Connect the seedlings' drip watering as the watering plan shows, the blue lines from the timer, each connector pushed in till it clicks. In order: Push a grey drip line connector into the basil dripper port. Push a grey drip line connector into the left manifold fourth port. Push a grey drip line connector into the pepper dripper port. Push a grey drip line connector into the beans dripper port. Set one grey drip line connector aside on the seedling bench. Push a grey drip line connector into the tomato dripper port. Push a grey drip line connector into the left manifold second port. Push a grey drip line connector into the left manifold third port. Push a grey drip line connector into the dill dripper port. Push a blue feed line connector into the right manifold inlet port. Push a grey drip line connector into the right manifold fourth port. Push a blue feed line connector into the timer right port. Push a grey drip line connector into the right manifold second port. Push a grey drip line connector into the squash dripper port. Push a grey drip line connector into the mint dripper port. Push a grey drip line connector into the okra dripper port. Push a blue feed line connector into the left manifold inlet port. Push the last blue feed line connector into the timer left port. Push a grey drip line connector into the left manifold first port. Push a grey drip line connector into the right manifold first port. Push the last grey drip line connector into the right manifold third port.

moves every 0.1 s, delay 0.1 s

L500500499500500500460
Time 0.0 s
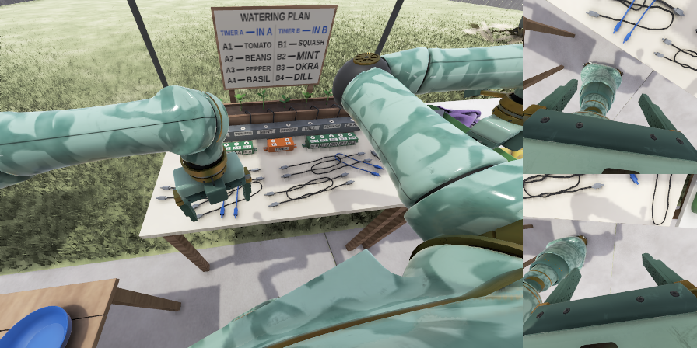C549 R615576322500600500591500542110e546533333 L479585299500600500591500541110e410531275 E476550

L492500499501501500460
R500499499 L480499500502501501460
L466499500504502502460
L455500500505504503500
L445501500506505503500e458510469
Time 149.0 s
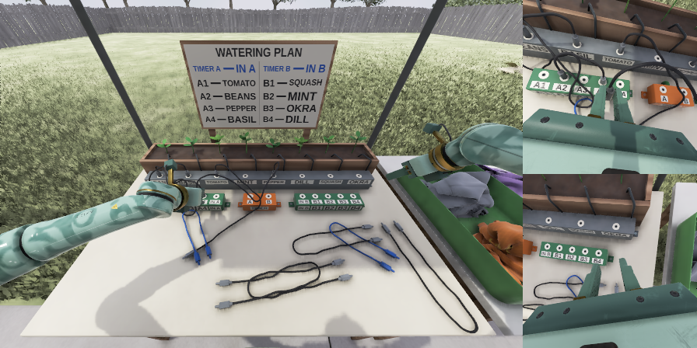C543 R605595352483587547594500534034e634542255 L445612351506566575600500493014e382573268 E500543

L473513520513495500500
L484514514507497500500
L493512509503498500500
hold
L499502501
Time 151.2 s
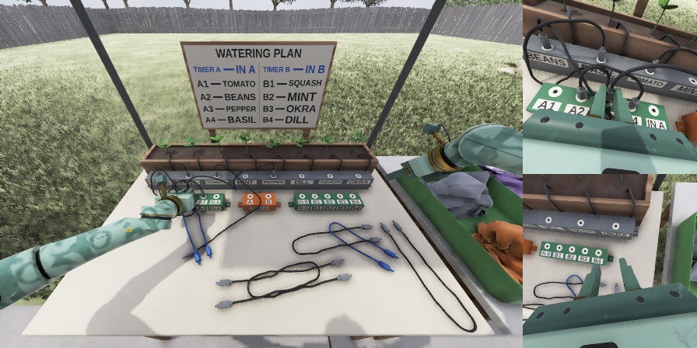C543 R605596352483586547594500534034e634542256 L432625363500548588600500500014e383580264 E500543

L500505498
L500505497
L500506497
L500507497
L500509497
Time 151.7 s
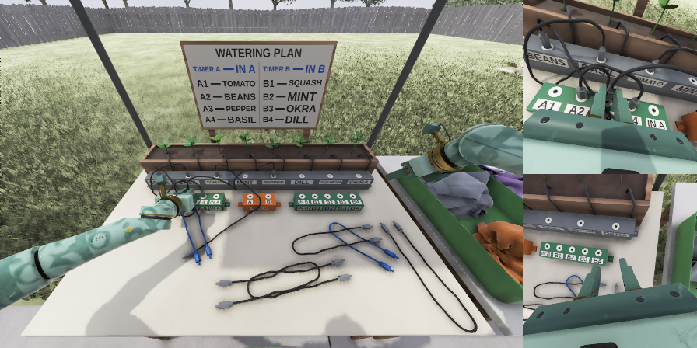C543 R605596352483587547594500534034e634542256 L432625363500548587600500500014e383580264 E500543

L500511497
L500513498
L500515498
hold
hold
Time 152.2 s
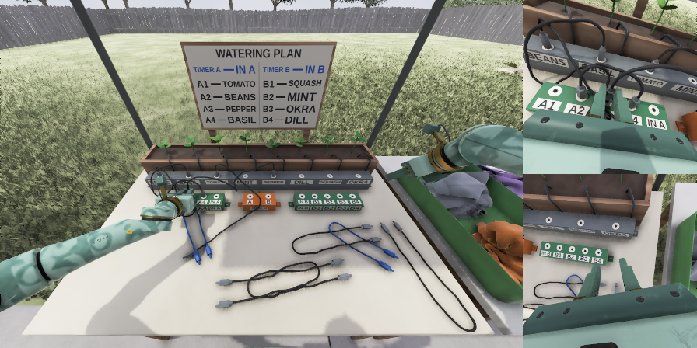C543 R605596352483586547594500534034e634542256 L432625363500547588600500500015e383581264 E500543

hold
L500508498496501499500
L500502498
L500496499
L500491499
L500487499
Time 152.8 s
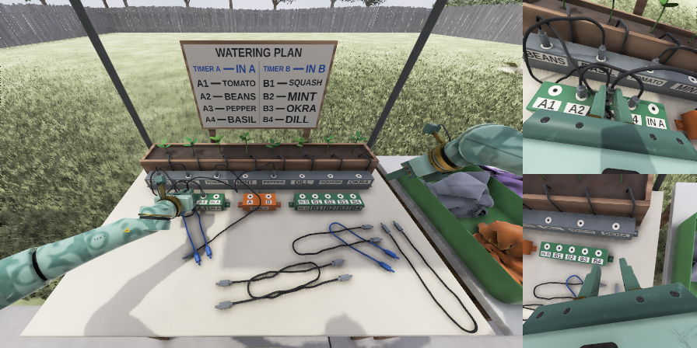C543 R605596352483587547594500534034e634542255 L432625362501550587600499500014e383580263 E500543

L501488500
hold
hold
hold
L500499499
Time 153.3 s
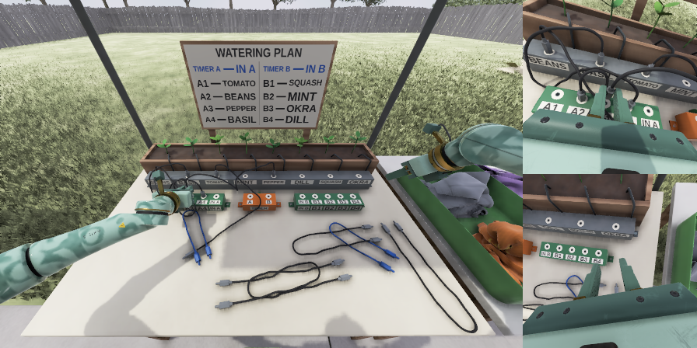C543 R605596352483587547594500534034e634542255 L432620362501550587600499499014e382578263 E500543

hold
hold
hold
L499503499499499501500
L499506499498499501500e501499504
L500509499498499500500
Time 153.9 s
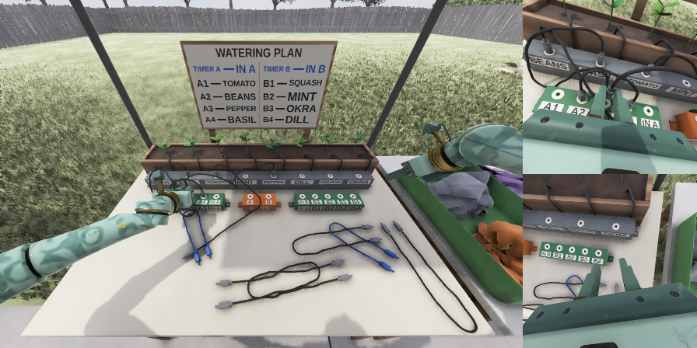C543 R605596352483587547594500534034e634542256 L432621362500551586600500500014e382578264 E500543

L500509500498500500500
L500508499499500500500
L500507499
L500507499
L500506500
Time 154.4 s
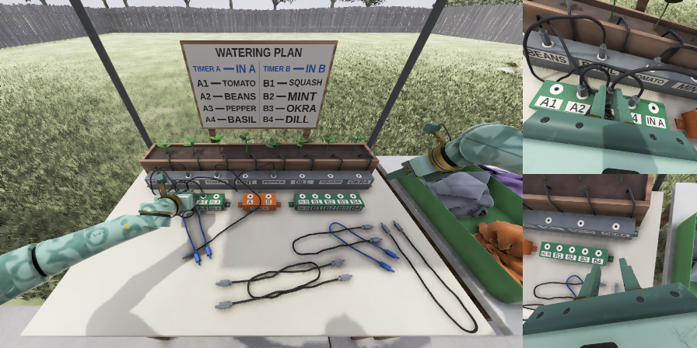C543 R605596352483587547594500534034e634542255 L432625362499553585600500501014e383579264 E500543

hold
L499504500
hold
hold
hold
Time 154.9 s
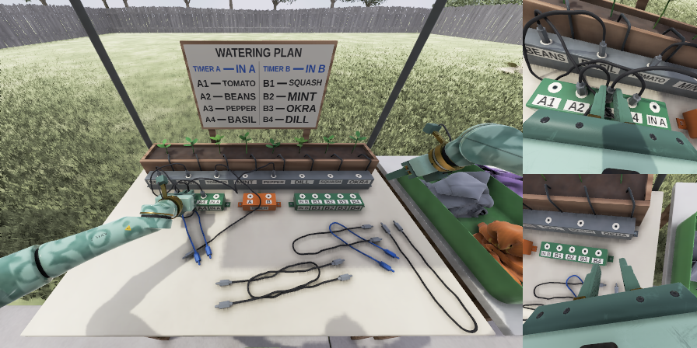C543 R605596352483587547594500534034e634542256 L432626362499552585600500501014e383579264 E500543

L499507500
L499512500
L499515500
L499517500
hold
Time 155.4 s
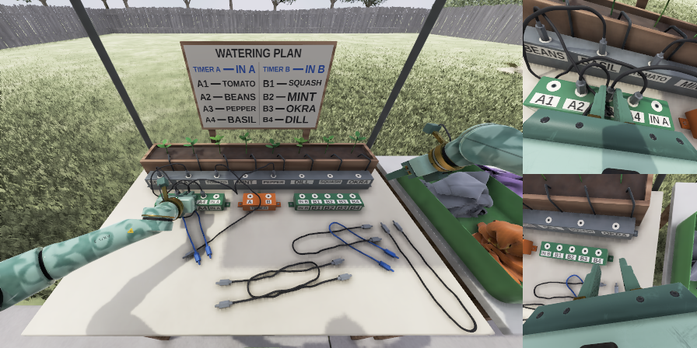C543 R605596352483586547594500534034e634542256 L432628362499550586600500501015e384581264 E500543

hold
L499509499
L499505499
L500502499
L500500499
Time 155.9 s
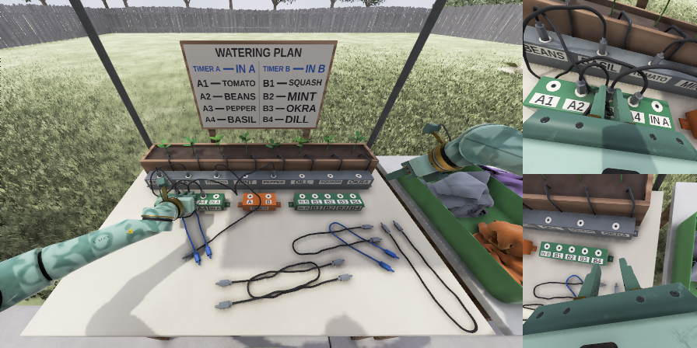C543 R605596352483587547594500534034e634542256 L432628362499551586600500501014e384581264 E500543

hold
hold
R498501495497496499500 L500500499499500500519
R496503491494491497500
R494505487490487495500 L499497494500500500500
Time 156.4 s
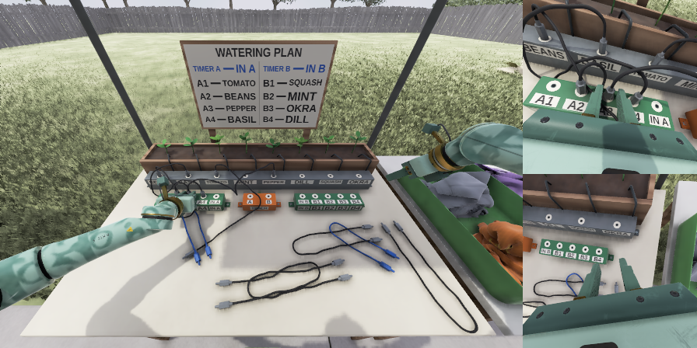C543 R604596350482588544593500538034e634542256 L433627362499552585600500501034e384580264 E500543

R493508484488484494500 L499493488
R492509480486481492500 L498486479
R492510478485479490500 L496479472498501500500e481482486
R492511478485478488500 L488469468495504500500e472466482
R493511478486478487500 L478462470491507500500
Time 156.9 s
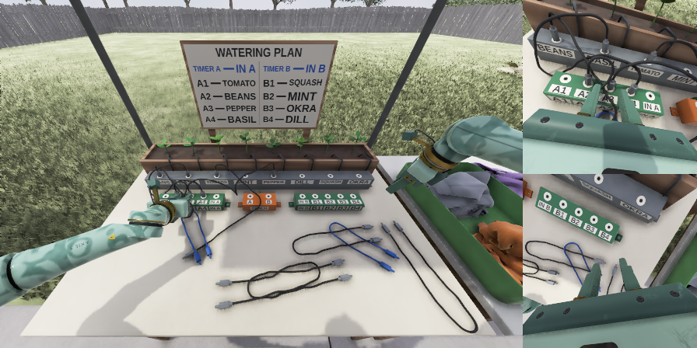C543 R601600341485597517575500566034e632542261 L431621352500554584600500499033e379577259 E500543

R494511479487479485500 L466460479486510501500
R494512479488479484500 L457461491482512502500
R495513481489479484500 L453464502481512502500
R496513482490479483500 L454469509482512503500
R496513482492479482500 L460475512484512503500
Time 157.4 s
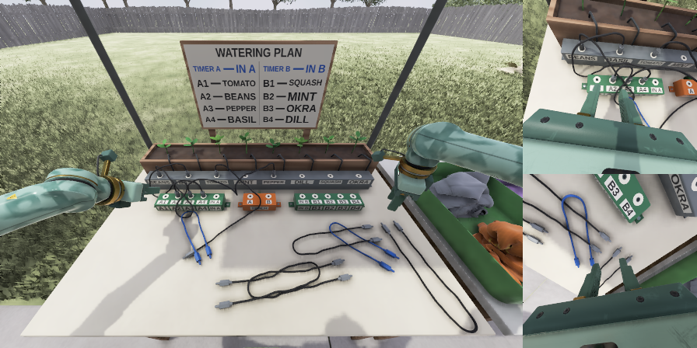C543 R598607330510599495544500590034e628542269 L411602346512575565598501481033e366552249 E500543

R496514483493479481500 L467481513486510502500
R496516484495480480500 L476490511490508502500
R496518485496481480500 L484497509493505502500
R497520486497482480500e487506516 L491500505
R498521488498483481500 L497500502499501501500
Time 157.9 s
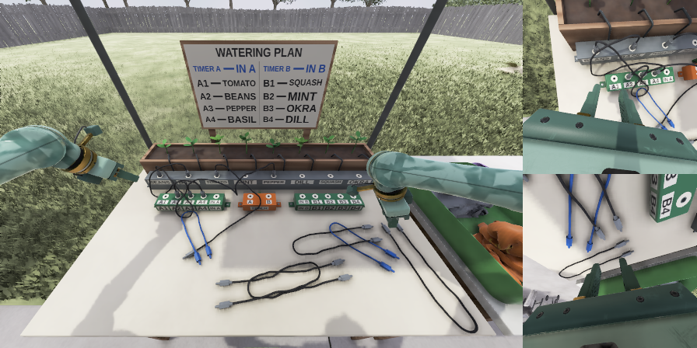C543 R596615322546589496508500600034e623545276 L398596352517586547594500466033e367549255 E500543

R498521491500486482500 L499500500
R499522493501490485500
R500520496501494488500
R501517498501497491500
R500510499
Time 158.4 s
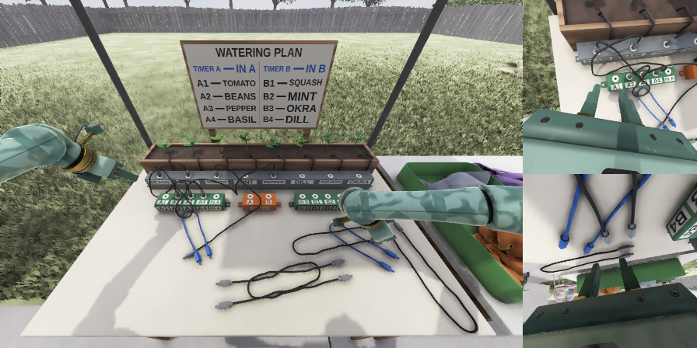C543 R596626319568573508489500599034e615551283 L397596352517587547594500465033e368549256 E500543

R500503499500500499500
hold
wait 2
R499505501500499500494
R499511502500498499500
R499515502
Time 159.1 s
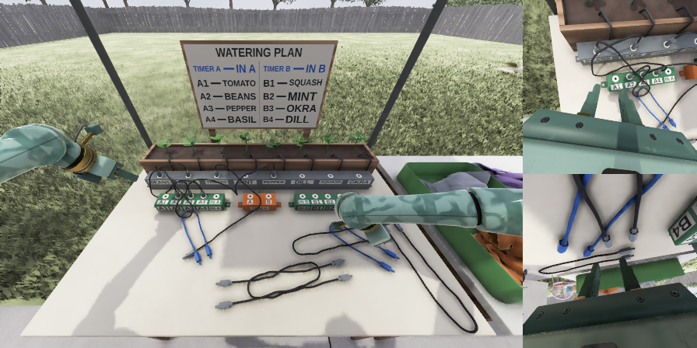C543 R595629319570571508488500599027e613553285 L397596352517587547594500465033e368549256 E500543

R499515501500499500500
R499514500
R499512500500499500500
R500509500
R500506500
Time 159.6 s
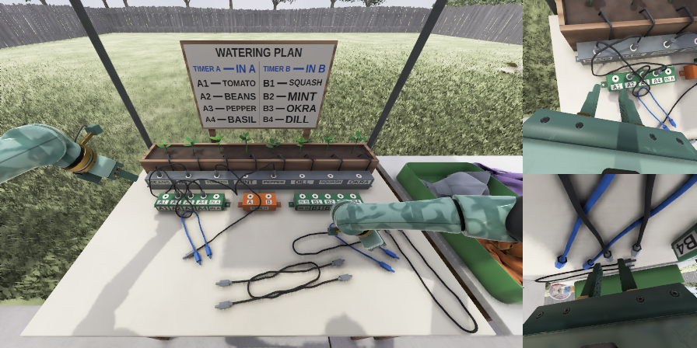C543 R595636319570571509486500599028e611558286 L397596352517587547594500465033e368549256 E500543

R500503499
hold
hold
hold
R500501500500500500472
R500503500
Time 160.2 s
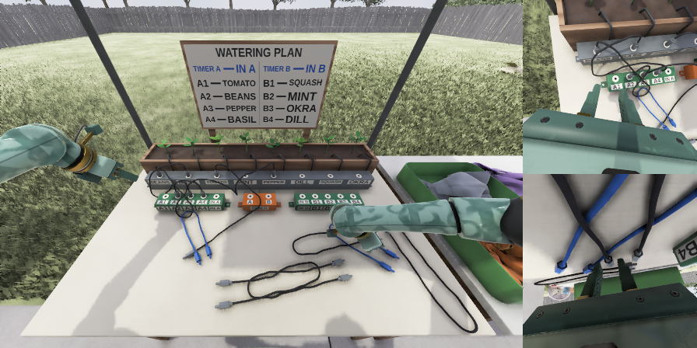C543 R595638319570571510486500599028e610559286 L397596352517587547594500465033e368549256 E500543

hold
hold
hold
hold
R498490501500501505500
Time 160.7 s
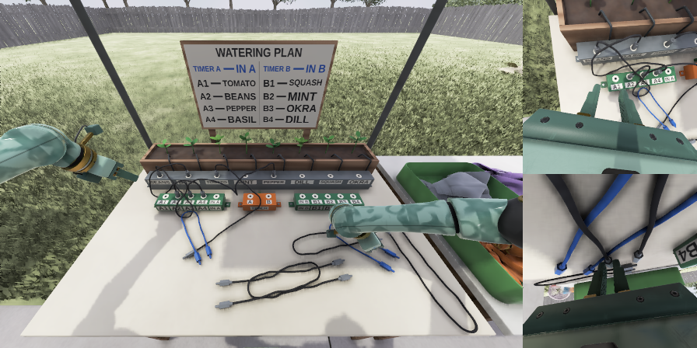C543 R595639319570570510486500599013e610559286 L397596352517587547594500465033e368549256 E500543

R495480503500503510500
R490472506500507515500
R485470509499512518500
R480470514500516520500
R477472518501519521500
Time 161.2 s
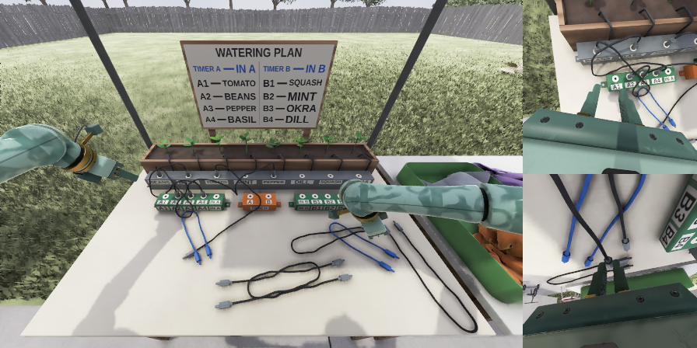C543 R590627323553585502499499600013e615552283 L397596352517587547594500465033e368549256 E500543

R475476520503521521500
R475479521504521521500
R474481523506522520500
R474482524507522519500
R473484525509522518500
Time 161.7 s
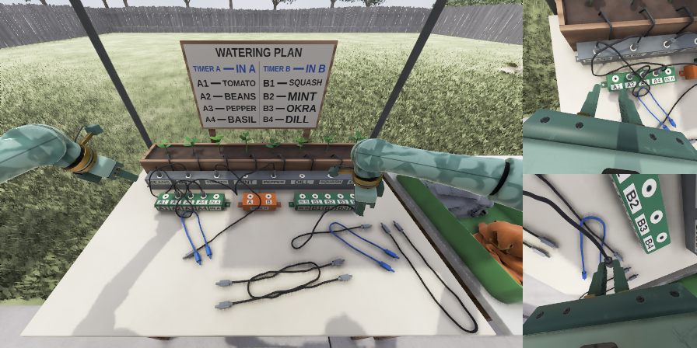C543 R576616333518598494537499593013e615546284 L397596352517587547594500465033e368549256 E500543

R474485526510522517500
R474487527512523516500
R475488528513523515500
R475490529514522514500
R476491529515522513500
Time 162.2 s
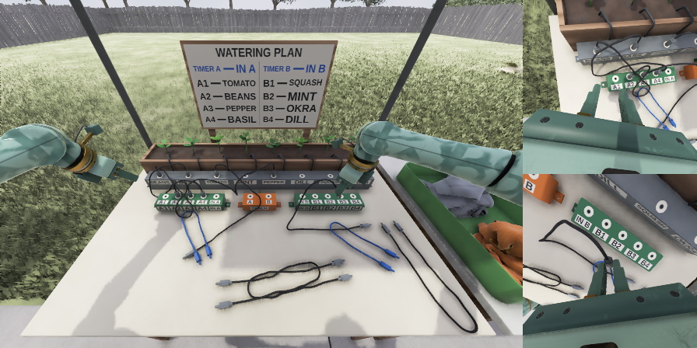C543 R563608348490599511571499570013e615546285 L397596352517587547594500465033e368549256 E500543

R476493530516523511500
R477494531517523509500
R477496532517523508500
R478499532518523507500
R479503532518523505500
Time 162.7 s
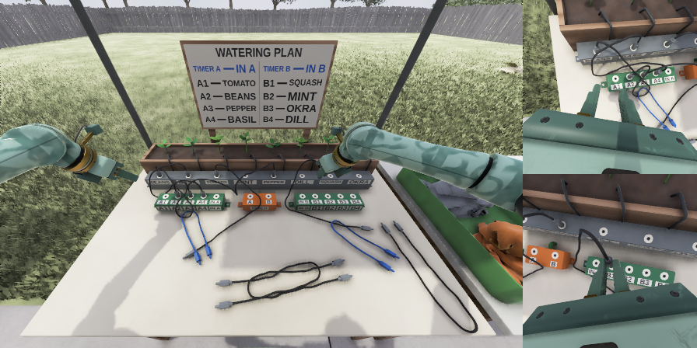C543 R551606364485589543594500534013e611549287 L397596352517587547594500465033e368549256 E500543

R481507531517521503500
R484513527515518502500
R488517523512514501500e475516511
R493518516508509500500
R497517510
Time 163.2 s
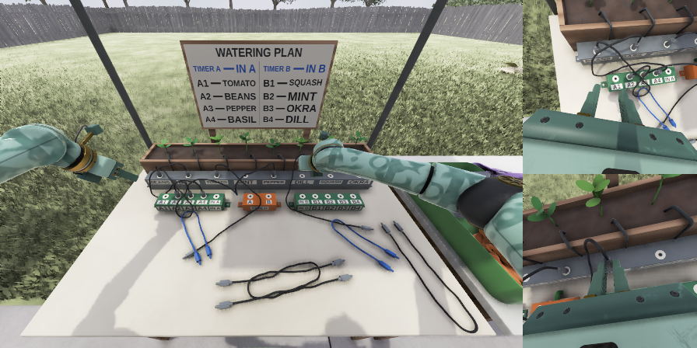C543 R543612379499575566600500502013e599557294 L397596352517587547594500465033e368549256 E500543

R499511504502501499500
R500504501
hold
hold
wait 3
R500502502500500501500
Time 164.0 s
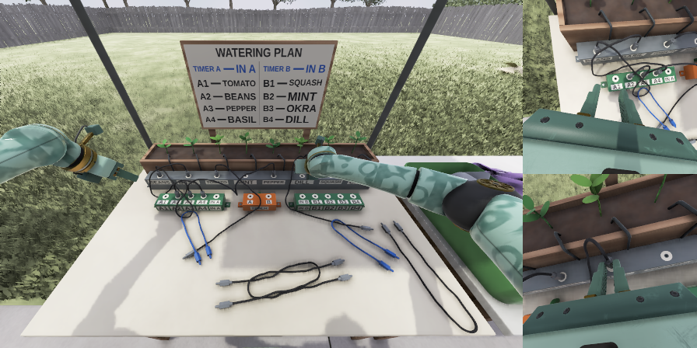C543 R542615381501573568600500500013e595560295 L397596352517587547594500465033e368549256 E500543

R499505503
R499508503
R500508502501499500500
R500508500
R501507499
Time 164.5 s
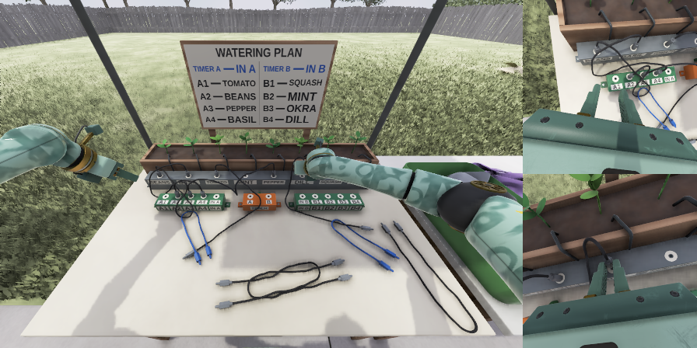C543 R542618382500573568600500500013e594562295 L397596352517587547594500465033e368549256 E500543

R500506499
R500508499
hold
hold
R500503499499500500500
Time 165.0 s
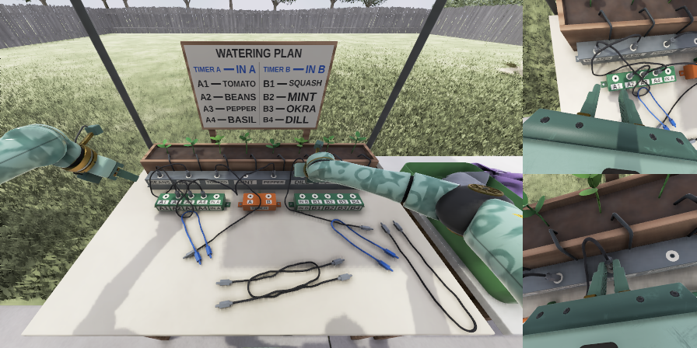C543 R542620382499571570600500500013e594563295 L397596352517587547594500465033e368549257 E500543

R500498499500500500500
R500497498
R500497497
hold
R500501499
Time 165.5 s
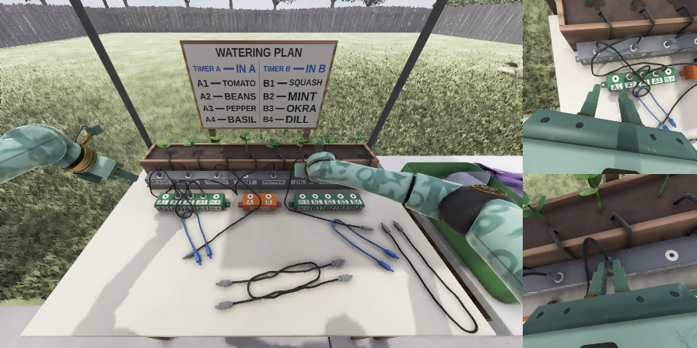C543 R542619381499572570600500500013e595563295 L397596352517587547594500465033e368549256 E500543

R500503500
R500504499
R500504499
R500505499
hold
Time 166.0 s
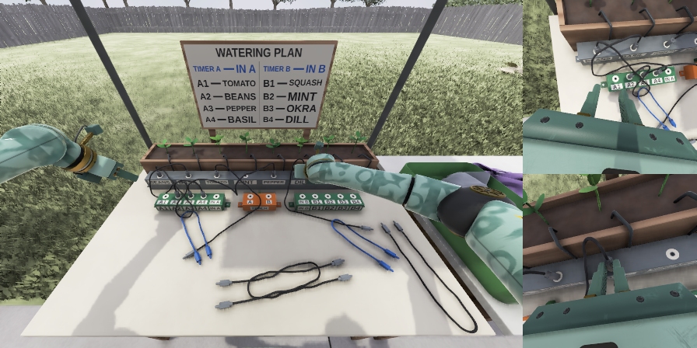C543 R542620381499571570600500500013e595564294 L397596352517587547594500465033e368549256 E500543

hold
hold
R500508499
R500513499
R500515499
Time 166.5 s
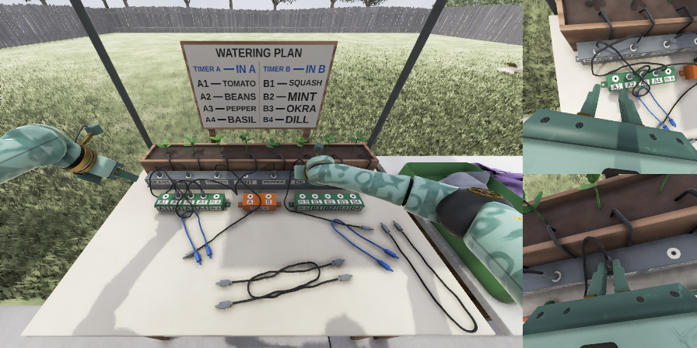C543 R542621381500571571600500500013e594565295 L397596352517587547594500465033e368549256 E500543

R500517499e496503501
hold
hold
R500506499
R500502499
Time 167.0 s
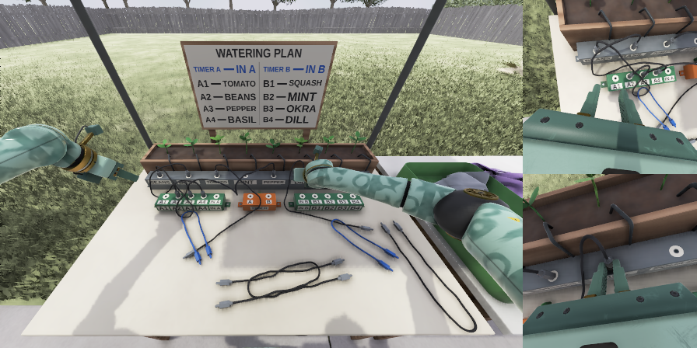C543 R542623382500570572600500500013e594565295 L397596352517587547594500465033e368549257 E500543

R500499499
R500497499
hold
hold
R500499499
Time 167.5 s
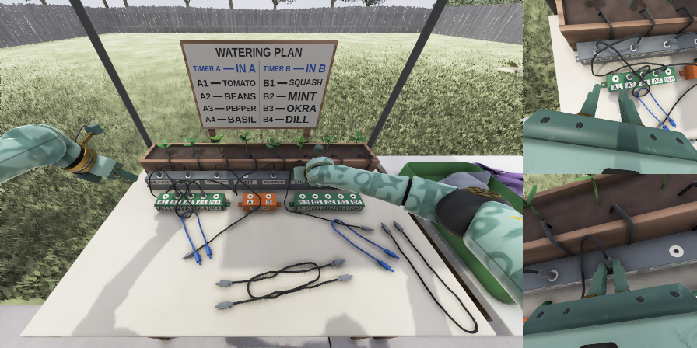C543 R542623381499572570600500500013e594565294 L397596352517587547594500465033e368549256 E500543

hold
hold
hold
R500499499500500500521
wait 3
R500499498
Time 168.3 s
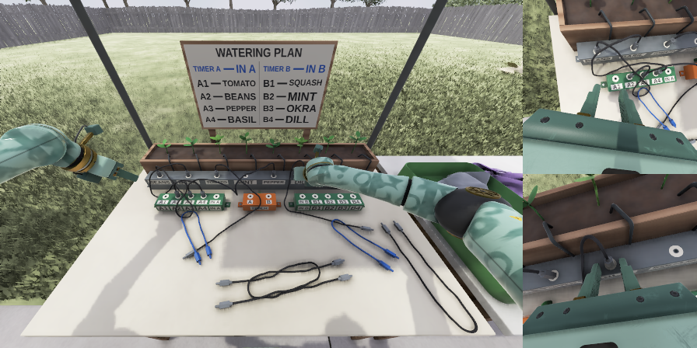C543 R542623381499571570600500500034e594565294 L397596352517587547594500465033e368549256 E500543

R500495494
R501489488
R502482480499500500500
R504478472496499500500
R509476461491495500500
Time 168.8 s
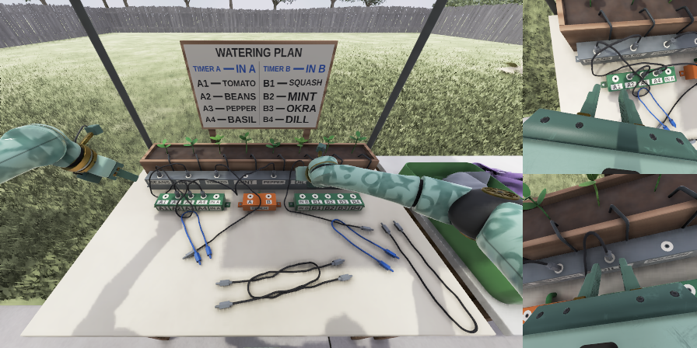C543 R542618375499572569600500501034e598563293 L397596352517587547594500465033e368549256 E500543

R515478452486492500500e534475484
R523485447481489498500
R527491446477488497500
R528497448474487496500
R529500451474486495500
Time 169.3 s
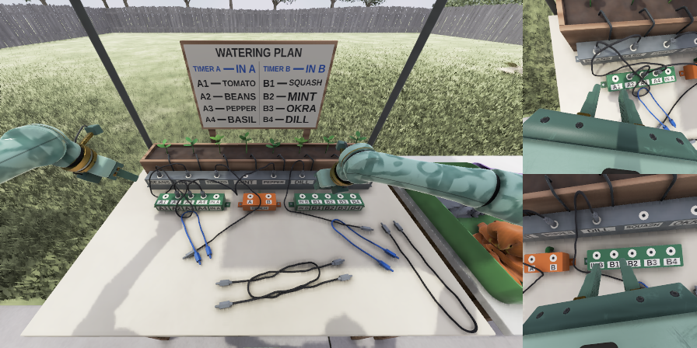C543 R553609350492589545598500518034e615552284 L397596352517587547594500465033e368549256 E500543

R530503453474486493500
R530505454474487492500
R530507456474487491500
R531508459475487490500
R531509460476487488500
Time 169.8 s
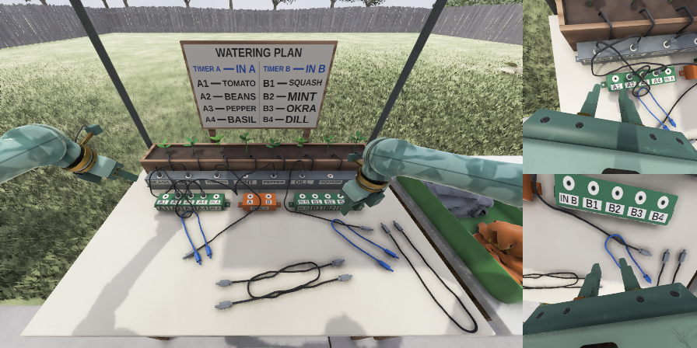C543 R568612326499600501591500542034e622546277 L397596352517587547594500465033e368549256 E500543

R531511461477487487500
R531512463477487486500
R531514465477488485500
R528517468479489484500
R525518473481491485500
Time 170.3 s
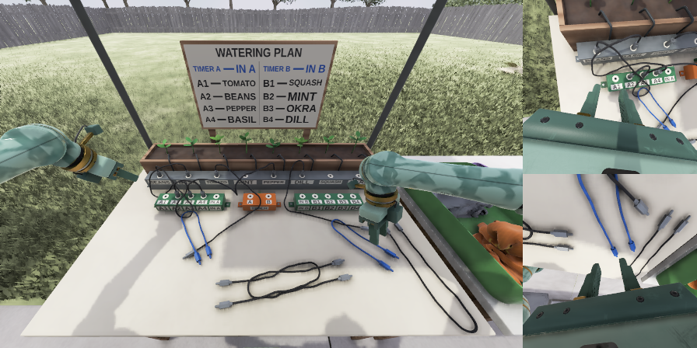C543 R584618308526590465579500561034e621545278 L397596352517587547594500465033e368549256 E500543

R520519478484492486500
R515519485487494488500
R509518491491497491500
R505514495494499494500
R502507498
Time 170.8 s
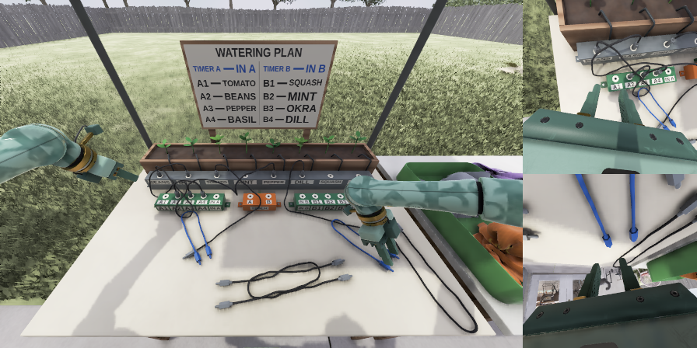C543 R592628299548572450572500569034e614550285 L397596352517587547594500465033e368549256 E500543

R500502499
hold
hold
R501506501500499500494
R501512502500498500500
R501516502500498500500
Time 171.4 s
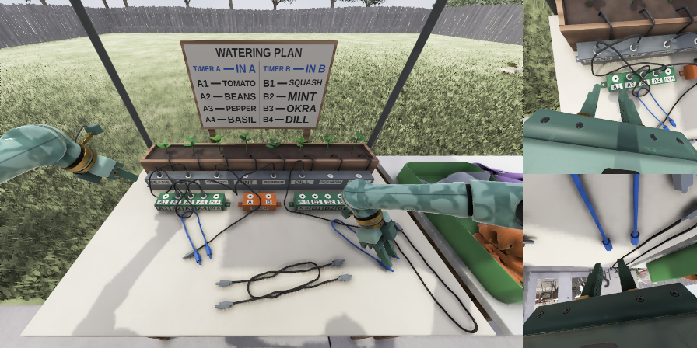C543 R593631299549571449571500570028e612552286 L397596352517587547594500465033e368549256 E500543

R501516502500498500500
R501515501
R501513500
R500510499
R500506500
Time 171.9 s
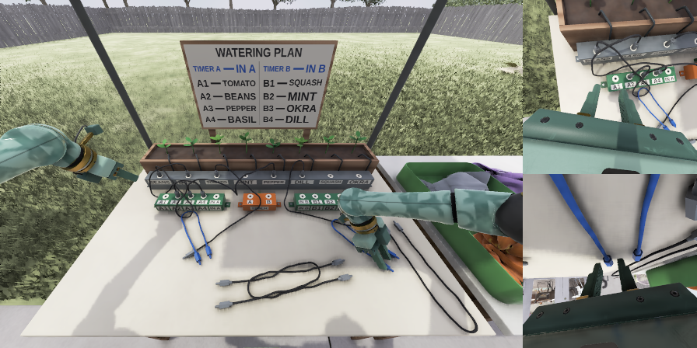C543 R593639300550570450570500571028e610558287 L397596352517587547594500465033e368549256 E500543

R500503500
hold
hold
hold
R500501500501500500472
hold
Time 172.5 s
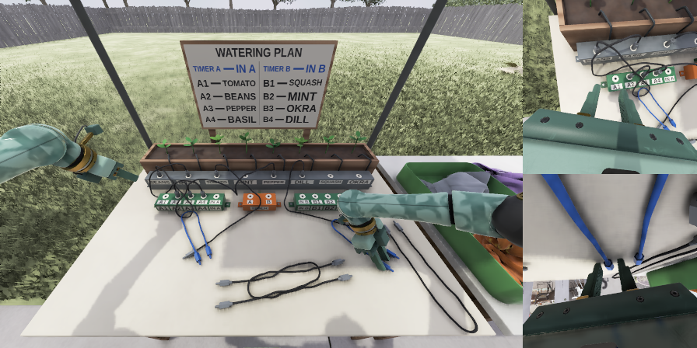C543 R593640300550571450570500571028e609559287 L397596352517587547594500465033e368549256 E500543

R500501499
R500499499
R498490501503500503500
R494479504508501507500
R487472510512504512500
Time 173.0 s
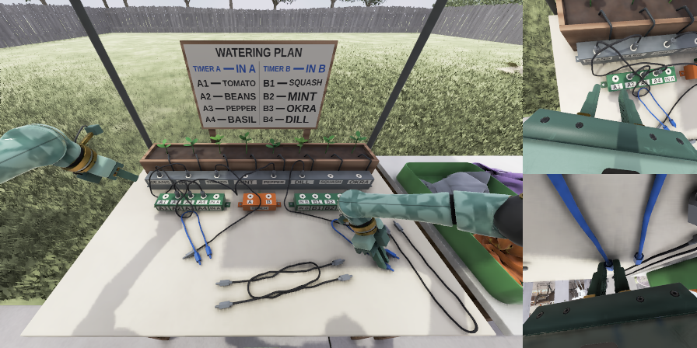C543 R592639300550572452570500572013e611558286 L397596352517587547594500465033e368549256 E500543

R481470516515508515500
R474472523519510517500
R469474528521512517500
R466478530522513517500
R464481533524514516500
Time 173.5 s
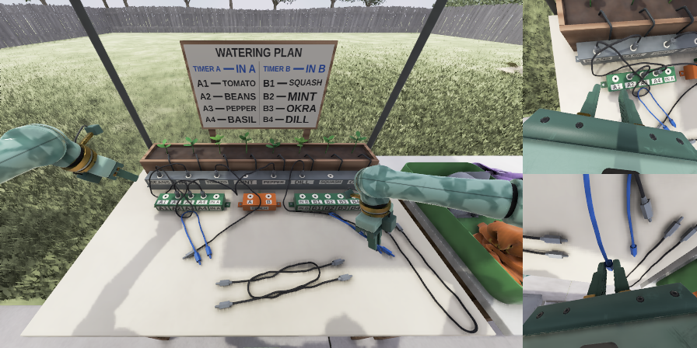C543 R582624310523593472579499561013e620549278 L397596352517587547594500465033e368549256 E500543

R465485535525514515500
R464487537525514514500
R465490537525515512500
R464491539526515510500
R464493540527515509500
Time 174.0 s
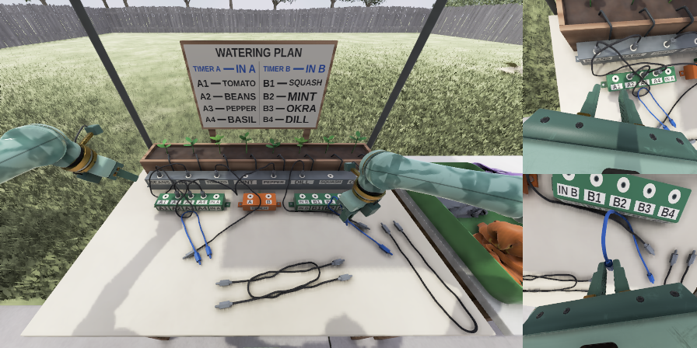C543 R563617328496599512593499538013e622550276 L397596352517587547594500465033e368549256 E500543

R464495541528515508500
R466499540527515506500
R469503539525514504500
R474508535521512502500
R479512530517510501500
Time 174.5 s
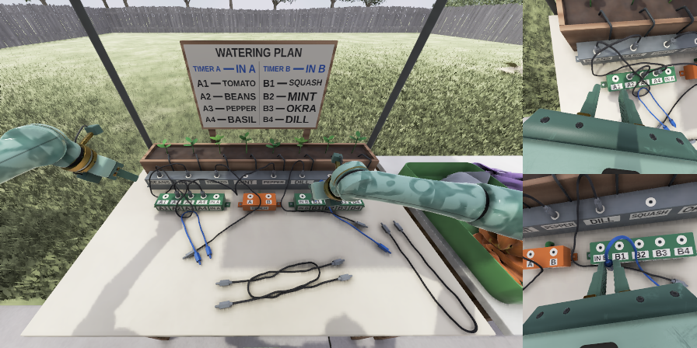C543 R546615349494583556599500510013e613558284 L397596352517587547594500465033e368549256 E500543

R487515522512506500500
R493515514507503500500
R497510507
hold
R500501500
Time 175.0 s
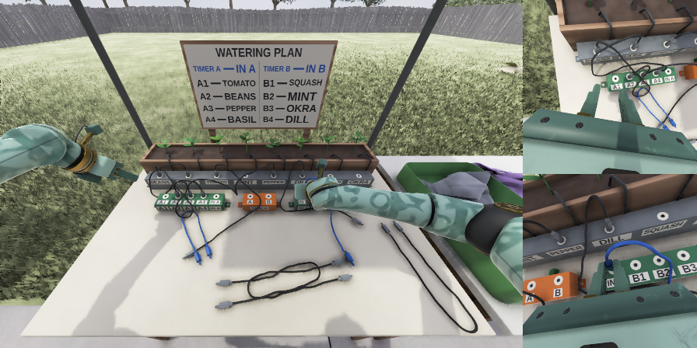C543 R539621360500571570600500500013e603567288 L397596352517587547594500465033e368549256 E500543

hold
hold
hold
R501503500
R502506501
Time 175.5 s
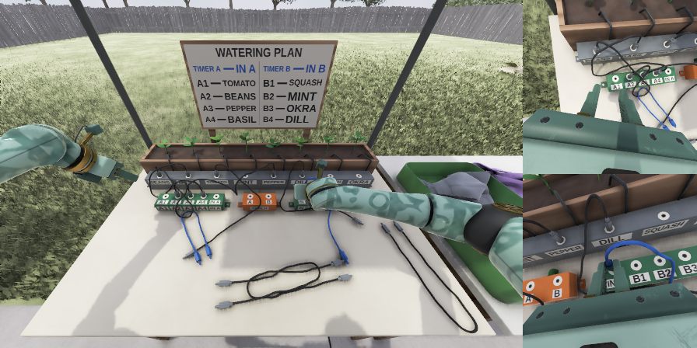C543 R539622360500571571600500500013e603568288 L397596352517587547594500465033e368549256 E500543

R501508501e498500501
R501508500
R501507500
R500507499
R500507499
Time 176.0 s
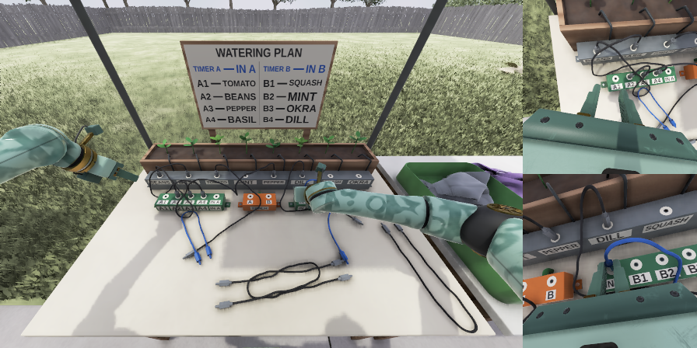C543 R540626360500571571600500500013e602568288 L397596352517587547594500465033e368549256 E500543

R500506499
R500505499
hold
hold
R500508500
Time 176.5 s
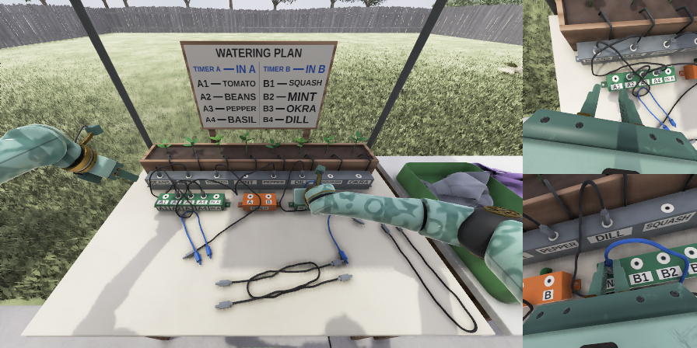C543 R540627360500570571600500500013e602570288 L397596352517587547594500465033e368549256 E500543

R500513500
R501516499
R501518500498500500500
R501514500
hold
